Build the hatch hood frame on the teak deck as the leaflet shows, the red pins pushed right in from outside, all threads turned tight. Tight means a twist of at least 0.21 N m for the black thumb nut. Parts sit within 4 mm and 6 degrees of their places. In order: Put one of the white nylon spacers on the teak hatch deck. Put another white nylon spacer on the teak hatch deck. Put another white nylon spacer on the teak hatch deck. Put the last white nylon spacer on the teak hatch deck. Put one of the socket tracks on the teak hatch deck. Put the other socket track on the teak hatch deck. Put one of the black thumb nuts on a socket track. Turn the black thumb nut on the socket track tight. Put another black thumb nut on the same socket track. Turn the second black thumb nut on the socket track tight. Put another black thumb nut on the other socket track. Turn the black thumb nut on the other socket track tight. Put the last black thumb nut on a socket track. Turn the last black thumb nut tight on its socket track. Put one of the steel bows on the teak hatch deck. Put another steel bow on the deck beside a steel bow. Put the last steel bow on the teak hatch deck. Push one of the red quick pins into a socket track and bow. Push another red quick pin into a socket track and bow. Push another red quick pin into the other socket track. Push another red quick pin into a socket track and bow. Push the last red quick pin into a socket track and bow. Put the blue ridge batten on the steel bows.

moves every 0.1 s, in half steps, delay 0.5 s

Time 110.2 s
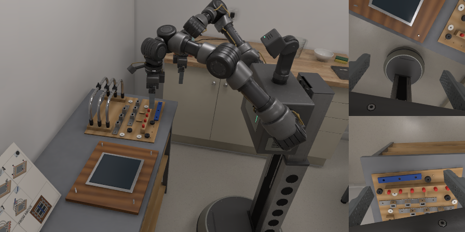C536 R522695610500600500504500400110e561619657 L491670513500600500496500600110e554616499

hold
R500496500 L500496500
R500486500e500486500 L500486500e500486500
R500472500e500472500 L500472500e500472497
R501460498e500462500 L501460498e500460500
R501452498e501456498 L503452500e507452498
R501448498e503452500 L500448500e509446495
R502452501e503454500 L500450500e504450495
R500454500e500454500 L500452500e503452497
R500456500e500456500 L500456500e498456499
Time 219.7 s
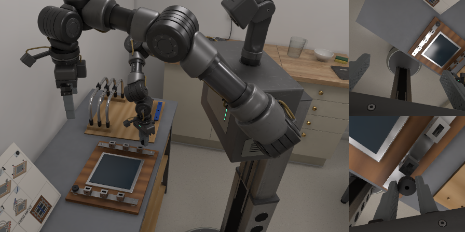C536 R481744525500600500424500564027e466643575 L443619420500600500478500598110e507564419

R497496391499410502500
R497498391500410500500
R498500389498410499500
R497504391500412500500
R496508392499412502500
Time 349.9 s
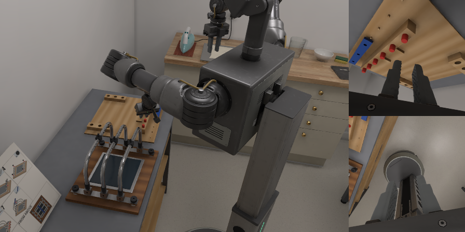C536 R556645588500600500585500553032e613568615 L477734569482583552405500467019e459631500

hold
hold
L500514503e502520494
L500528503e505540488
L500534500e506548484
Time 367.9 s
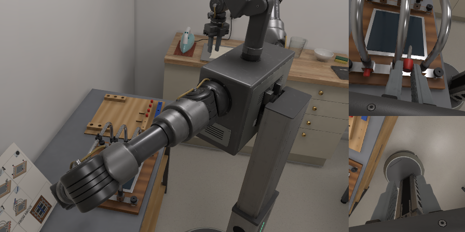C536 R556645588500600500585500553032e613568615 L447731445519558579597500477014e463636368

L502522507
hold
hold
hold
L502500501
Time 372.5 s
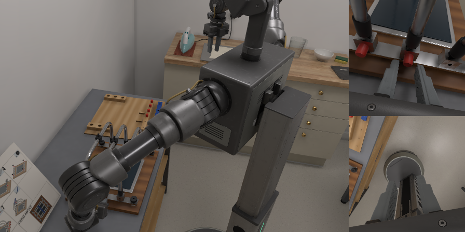C536 R556645588500600500585500553032e613568615 L447754450513556582599500484026e458652380

L499392548483534504500
L499406567481542507500
L498422584478548511500
L499440595477552512500e409482607
L501458602474556515500e400472640
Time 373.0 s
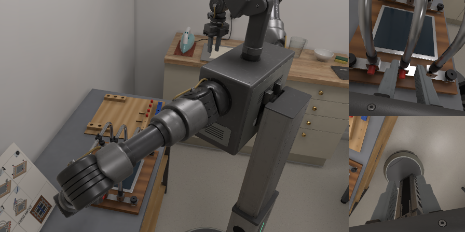C536 R556645588500600500585500553032e613568615 L446726450520560578597501475026e464633367

L502472608476560519500e405464665
L503488609479560522500e422470676
L508496610481560526500e444466687
L509508609484560528500e462464687
L509516606489560529500
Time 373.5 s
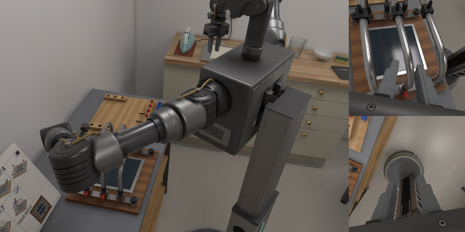C536 R556645588500600500585500553032e613568615 L446705470540575552578501438026e447628388

L509524606492560532500
L510530604494562532500
L511534605499562533500
L514540605503562534500
L516542606507560532500
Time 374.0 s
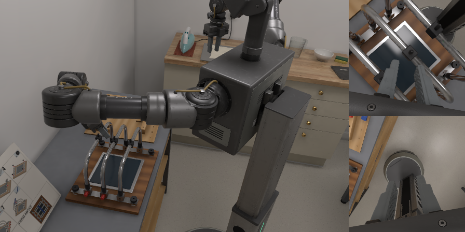C536 R556645588500600500585500553032e613568615 L447704496541590517538500408026e435621427

L519542606511558530500
L521544606514560530500
L526546607517562530500e554516586
L529546607521560525500
L532542609523560522500
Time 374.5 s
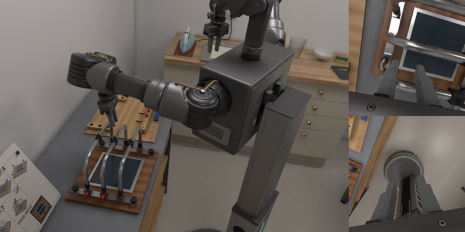C536 R556645588500600500585500553032e613568615 L450712524516599497482500402026e441618470

L537542609527560520500
L543540608530560517500e529550531
L547538606530560514500e525558523
L550536606532560511500e520570514
L552538603533558507500e521572509
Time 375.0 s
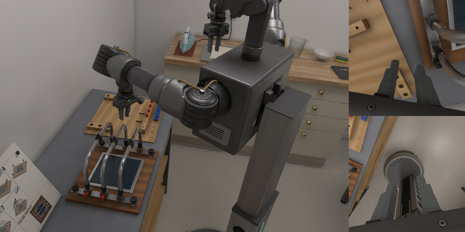C536 R556645588500600500585500553032e613568615 L456724553490599508432499427026e455622495

L551536592532554503500e523572506
L547538578526546500500e532574508
L534536556520532498500e532570506
L522534533514520499500e526558500
L510524513508510499500
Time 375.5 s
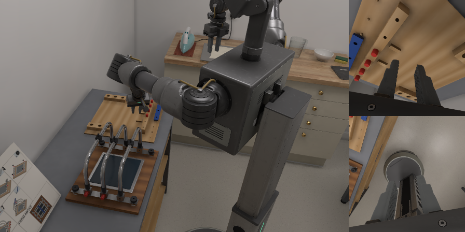C536 R556645588500600500585500553032e613568615 L470735585491590542402499480026e466639505

L503512503
L500502500501500498500
L498500499
hold
hold
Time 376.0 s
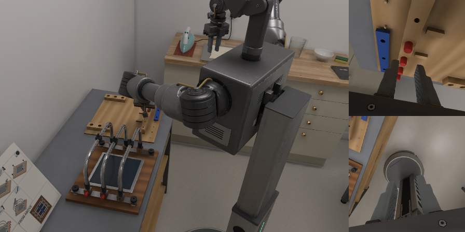C536 R556645588500600500585500553032e613568615 L480744601506582557401499512026e473653507

L500514500
L500528500
L501534498
L501528498
L498518499
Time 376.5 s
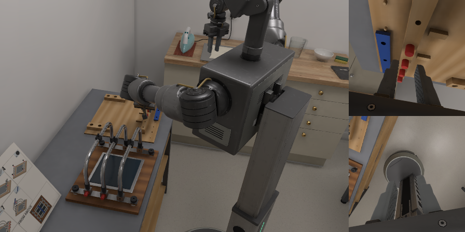C536 R556645588500600500585500553032e613568615 L480745601507581559401499513026e474655507

hold
hold
hold
hold
L500498500498500499474
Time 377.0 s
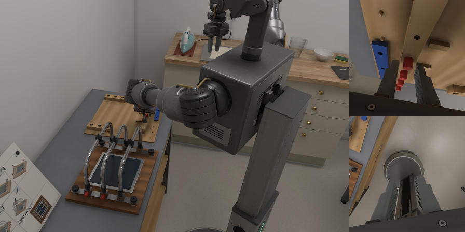C536 R556645588500600500585500553032e613568615 L480752601507581559401499513026e477660508

hold
hold
hold
L501498498
L501480498502500501500
L500460500
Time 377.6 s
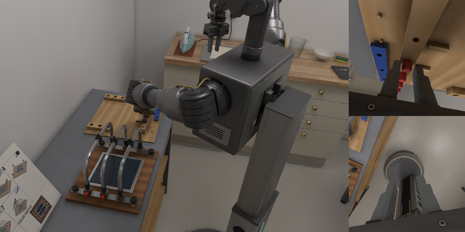C536 R556645588500600500585500553032e613568615 L480752601508581558401500513014e478661508

L499440494497494500500
L500428484490484500500
L504430464480464499500
L507438444471444497500
L510448425465434495500
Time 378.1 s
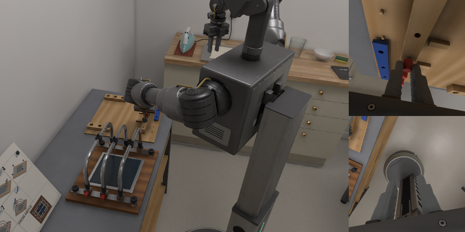C536 R556645588500600500585500553032e613568615 L480749601507581559401499513013e477659508

L509456414464430491500
L511462408463426485500
L512466401465424479500e504474508
L513472396469426475500e487462494
L512474391473426473500e470450480
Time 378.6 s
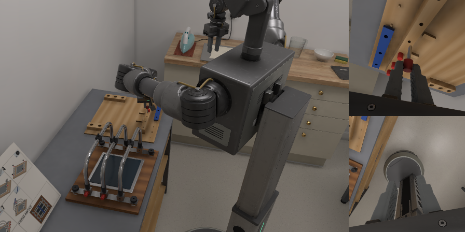C536 R556645588500600500585500553032e613568615 L481731590490590542403501475013e469642508

L513478387476430470500e454446465
L513478381480432468500e438452441
L511480377484432466500e421482411
L510484376490436465500e412508383
L508490374494440466500
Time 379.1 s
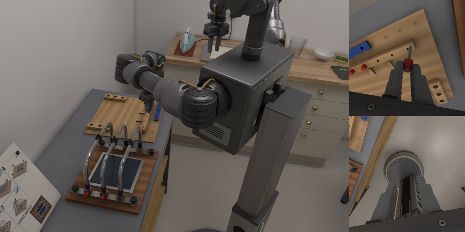C536 R556645588500600500585500553032e613568615 L484723567491599510435502424013e468635508

L504490376498442467500
L504494376501446470500
L502494375503448471500
L498498377506450474500
L495500377508452475500
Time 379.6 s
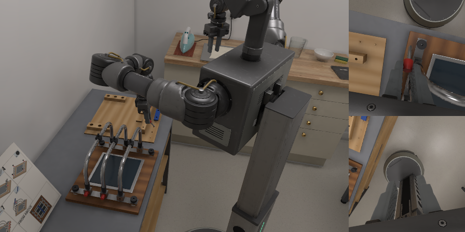C536 R556645588500600500585500553032e613568615 L486717532520598500496501400013e446628481

L493502377509454476500
L490506377512456479500
L487510380514458480500
L484512381514458483500
L480516383516458484500
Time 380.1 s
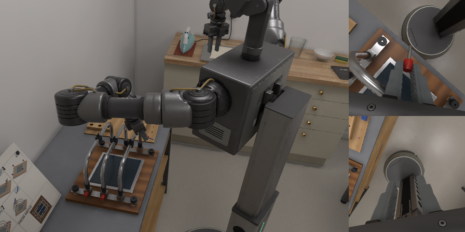C536 R556645588500600500585500553032e613568615 L485716499539590519542501409013e435638432

L478520383517458486500
L471530388516458487500
L467540392517458488500
L460554407519458490500
L454568423519460493500
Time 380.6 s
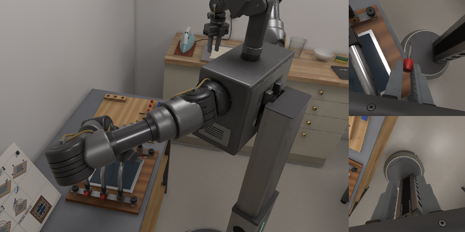C536 R556645588500600500585500553032e613568615 L481718467541578546574500433013e454637379

L451582449517464496500
L453594472514468496500
L462592499510478498500
L473582520507484501500e466582550
L484562528504490501500e474564544
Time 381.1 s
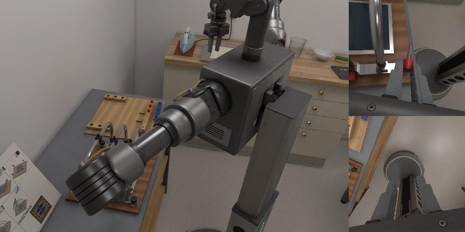C536 R557645588500600500585500553032e613568615 L472731441527565571594500465013e471630361

L494538526e482540532
L499518517e493520515
L501506508
hold
L502500501
